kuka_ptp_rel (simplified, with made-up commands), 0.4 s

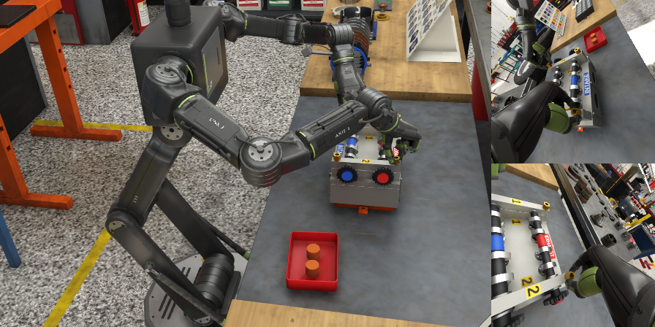R joints 70 31 -64 80 71 -65 -2, 598 -108 168, -1 -1 -100, 72 69 -1, 4, tips 14 33 124, 15 61 125, 7 44 65, -10 40 58, -21 40 53. L joints 57 45 -55 111 78 -71 -10, 448 109 167, 0 0 -100, -41 91 0, 4, tips 16 -34 124, 15 -61 125, 7 -44 66, -10 -41 58, -21 -41 52. Torso joints 462. Base. Camera 559 -1371 1026, -23 79 -57, 97 22 -7

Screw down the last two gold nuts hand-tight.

R: PTP_REL {A1 -0.35, A2 -5.48, A3 -2.37, A4 6.98, A5 -28.18, A6 -18.23, A7 52.23}
R: GRIP(0.0)
R: SET_thumb({thumb_x 1.0, thumb_y 13.7, thumb_z -4.1})
R: SET_index({index_x 2.2, index_y -13.4, index_z -5.6})
R: SET_middle({middle_x 0.1, middle_y 0.8, middle_z -0.9})
R: SET_ring({ring_x 0.1, ring_y 1.7, ring_z 0.7})
L: PTP_REL {A1 5.53, A2 -9.54, A3 -1.46, A4 -19.35, A5 19.64, A6 -17.82, A7 -46.29}
L: GRIP(0.0)
L: SET_thumb({thumb_x -0.3, thumb_y -1.3, thumb_z -0.8})
L: SET_index({index_x 0.1, index_y 1.4, index_z -0.9})
L: SET_middle({middle_x 0.1, middle_y -1.1, middle_z -1.8})
L: SET_ring({ring_x 0.3, ring_y -1.0, ring_z -1.1})
L: SET_little({little_x -0.4, little_y -1.3, little_z -0.7})
